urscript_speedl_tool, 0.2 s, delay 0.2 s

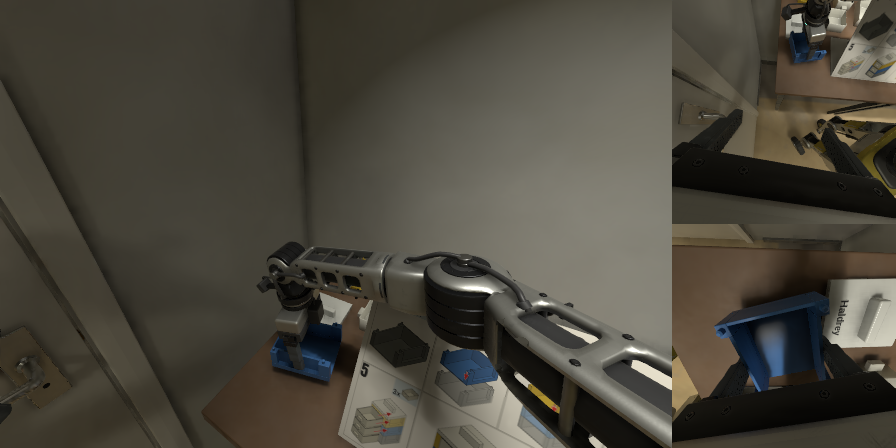R -61 483 374, 11 99 -3, 27 -1 96, 87. L -314 219 140, 30 87 39, 79 0 -62, 110. Base. Head -5 27. Camera 1385, 0 46 89, 100 0 0

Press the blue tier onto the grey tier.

speedl(in_tool([-0.043, 0.056, -0.228, 0.05, 0.06, 0.43]), a=5) # right
rq_move(76) # right
speedl(in_tool([0.000, 0.000, 0.000, 0.00, 0.00, 0.00]), a=5) # left
rq_move(0) # left
set_base([0.000, 0.000, 0.00])
set_head([0.00, 0.00])
